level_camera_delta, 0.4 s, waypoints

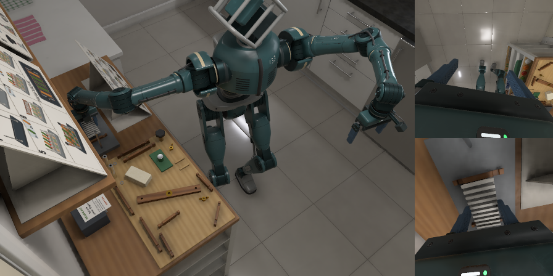R -541 1340 1036, 0 100 0, 82 1 57, 59. L 554 1012 751, 0 100 0, -93 0 -37, 110. Base. Camera 1403, 1 81 59, 100 -1 0

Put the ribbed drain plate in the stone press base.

R501516498500500500490 B500500500
